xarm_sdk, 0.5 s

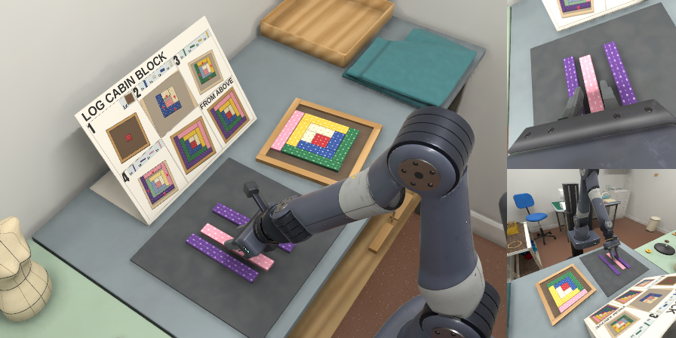R 511 75 45, 63 6 -77, 10 -100 0, 34. Base. Camera 9 586 1083, 43 -49 -75, -76 -64 -2
arm.set_servo_cartesian([511.4, 74.7, 45.4, 179.9, -39.4, 5.5])
arm.set_gripper_position(263)
base.move(0.0, 0.0, 0.0)

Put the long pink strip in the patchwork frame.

arm.set_servo_cartesian([511.9, 75.2, 28.3, 179.8, -37.7, 6.1])
